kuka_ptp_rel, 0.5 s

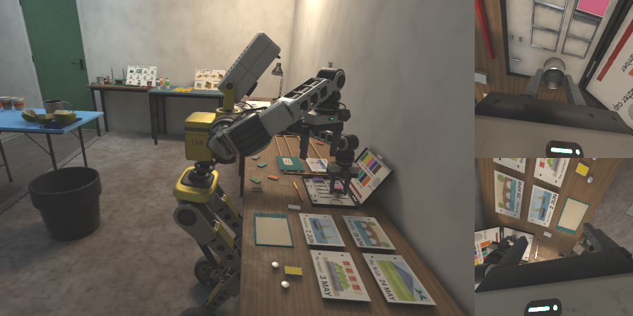R joints 143 63 -109 105 -60 112 -80, 349 -310 308, 0 0 -100, -83 -56 0, 110. L joints 85 -7 -85 52 82 -92 -28, 506 -73 58, 0 0 -100, 100 4 0, 43. Torso joints 312. Base. Camera 164 -1102 596, -7 92 -38, 100 9 4

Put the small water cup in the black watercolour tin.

L: PTP_REL {A1 -0.96, A2 -0.22, A3 -0.35, A4 -0.38, A5 -0.64, A6 0.80, A7 -0.13}
L: GRIP(32.8)
